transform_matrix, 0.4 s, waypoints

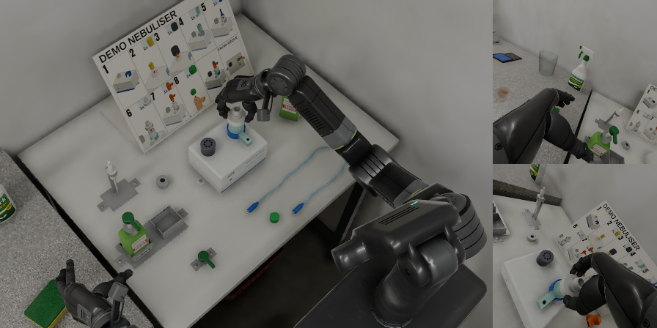R 573 -239 161, 4 -4 -100, 88 47 2, 39, tips 15 18 124, 24 73 125, 6 73 125, -10 42 56, -22 42 51. L 439 261 232, 53 -63 -57, -77 -64 0, 96, tips 15 12 123, 21 -106 124, 4 -106 125, -13 -107 122, -28 -104 102. Base. Camera -25 366 1322, 35 -39 -85, -69 -73 5
right matrix: -0.466 0.884 0.041 0.573 0.883 0.468 -0.042 -0.239 -0.056 0.017 -0.998 0.161; gripper: 0.039; thumb: 0.015 0.018 0.124; index: 0.024 0.073 0.125; middle: 0.006 0.073 0.125; ring: -0.010 0.042 0.056; little: -0.022 0.042 0.051
left matrix: 0.367 -0.767 0.526 0.439 -0.440 -0.641 -0.629 0.261 0.820 0.000 -0.573 0.232; gripper: 0.096; thumb: 0.015 0.012 0.123; index: 0.021 -0.106 0.124; middle: 0.004 -0.106 0.125; ring: -0.013 -0.107 0.122; little: -0.028 -0.104 0.102
base: 0.000 0.000 0.000

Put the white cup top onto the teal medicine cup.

right matrix: -0.466 0.884 0.041 0.573 0.882 0.468 -0.050 -0.239 -0.064 0.013 -0.998 0.154; gripper: 0.025; thumb: 0.018 0.047 0.117; index: 0.022 0.058 0.121; middle: 0.006 0.058 0.120; ring: -0.011 0.042 0.056; little: -0.021 0.042 0.051
left matrix: 0.366 -0.767 0.527 0.439 -0.439 -0.641 -0.629 0.262 0.820 -0.001 -0.572 0.232
